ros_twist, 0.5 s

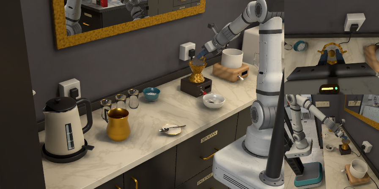R 582 -201 209, 70 6 -71, 9 -100 0, 27. Camera -610 1261 912, 67 -60 -45, -66 -75 0

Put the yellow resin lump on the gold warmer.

twist: {linear: {x: 0.025, y: 0.004, z: -0.035}, angular: {x: 0.00, y: 0.00, z: 0.00}}
gripper: {position: 0.023}
